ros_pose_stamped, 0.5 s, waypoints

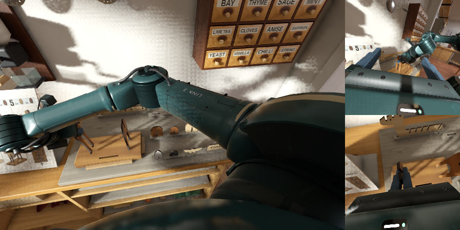R 552 -9 150, 51 -41 -76, -50 -86 13, 5. L 539 213 279, 12 -99 10, -99 -12 1, 110. Base. Head -40 44. Camera 93 -53 539, 56 -46 -69, -64 -77 0
right_pose: {position: {x: 0.5520, y: -0.0088, z: 0.1498}, orientation: {x: 0.911, y: -0.222, z: 0.315, w: 0.146}}
right_gripper: {position: 0.0054}
left_pose: {position: {x: 0.5386, y: 0.2132, z: 0.2791}, orientation: {x: 0.502, y: -0.444, z: 0.554, w: 0.495}}
left_gripper: {position: 0.1100}
base: {forward: 0.0000, left: 0.0000, turn_left: 0.000}
head: {pan: -0.694, tilt: 0.761}

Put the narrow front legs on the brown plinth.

right_pose: {position: {x: 0.5537, y: -0.0090, z: 0.1401}, orientation: {x: 0.911, y: -0.221, z: 0.315, w: 0.146}}
right_gripper: {position: 0.0000}
left_pose: {position: {x: 0.5385, y: 0.2134, z: 0.2792}, orientation: {x: 0.502, y: -0.444, z: 0.554, w: 0.495}}
base: {forward: -0.0001, left: 0.0000, turn_left: 0.000}
